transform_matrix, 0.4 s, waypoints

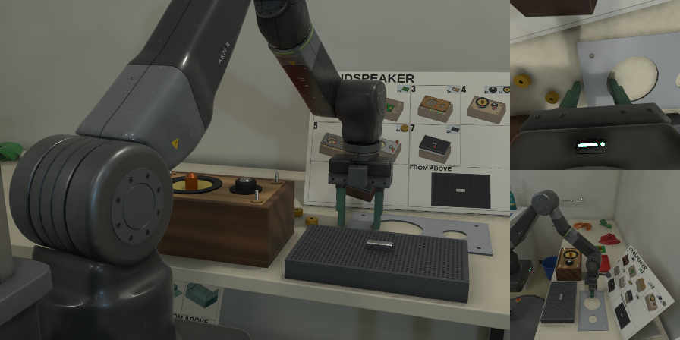R 615 -183 12, 0 0 -100, 0 -100 0, 55. Base. Camera -392 -328 381, 91 32 -26, 32 -95 -1
matrix: 1.000 -0.005 0.002 0.615 -0.005 -1.000 -0.002 -0.183 0.002 0.002 -1.000 0.012; gripper: 0.055
base: 0.000 0.000 0.000

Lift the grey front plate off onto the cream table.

matrix: 1.000 -0.005 0.003 0.604 -0.005 -1.000 -0.002 -0.162 0.003 0.002 -1.000 0.069; gripper: 0.041
